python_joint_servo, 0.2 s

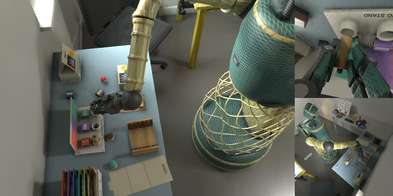R joints 116 1 51 89 71 73 -60, 879 87 92, 67 -35 -65, 46 89 0, 24. Torso joints 537. Camera 763 769 1240, -9 -51 -85, -98 18 -1
arm.servo_j([2.030, 0.017, 0.885, 1.562, 1.233, 1.273, -1.041])
arm.gripper.move(0.024)
torso.move(0.537)

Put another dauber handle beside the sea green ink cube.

arm.servo_j([2.023, 0.016, 0.880, 1.563, 1.222, 1.268, -1.028])
arm.gripper.move(0.018)
